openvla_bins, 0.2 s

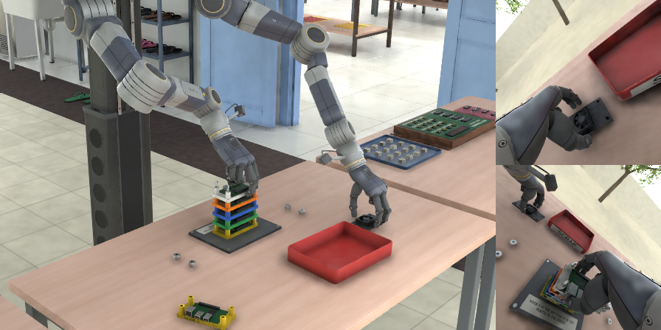R -18 57 1926, -1 93 37, 73 26 -63, 50, tips 15 14 124, 24 79 125, 6 79 125, -10 40 60, -21 40 55. L 320 141 2002, -1 93 37, -73 -26 63, 63, tips 15 -8 124, 24 -86 125, 6 -85 125, -10 -41 63, -21 -38 58. Base. Camera 1686, 1 -93 -37

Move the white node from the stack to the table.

128 117 124 128 128 128 94 128 128 128 128 128 128 128 128 128 128 128 127 128 129 127 128 117 125 128 128 128 167 128 128 128 128 128 128 128 128 128 128 128 129 128 128 129 128 128 128
